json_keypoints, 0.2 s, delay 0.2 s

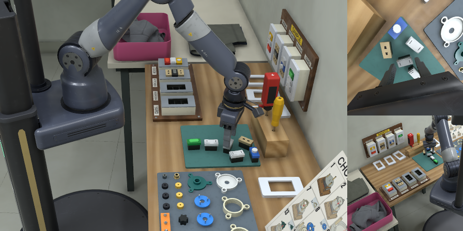R 420 -324 61, -1 1 -100, -77 -64 0, 54. Base. Camera -271 -1237 943, 38 72 -58, 89 -46 2
{"arm": {"points": [421.2, -324.8, 181.0, 448.3, -300.0, 61.0, 391.8, -347.3, 61.1]}, "base": [0.0, 0.0, 0.000]}

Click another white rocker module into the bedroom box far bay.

{"arm": {"points": [421.3, -323.6, 177.4, 448.5, -298.8, 57.4, 392.0, -346.1, 57.4]}, "base": [-0.1, -0.1, 0.000]}
